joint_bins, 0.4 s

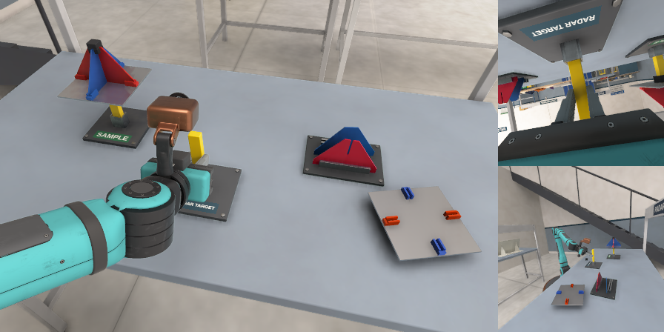R joints 60 -21 132 78 33 -92, 429 -396 104, 83 -37 -41, 41 91 0, 22. Base. Camera -31 -393 557, 67 -16 -72, -22 -98 1

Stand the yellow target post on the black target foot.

129 129 131 135 128 120 1 128 128 128
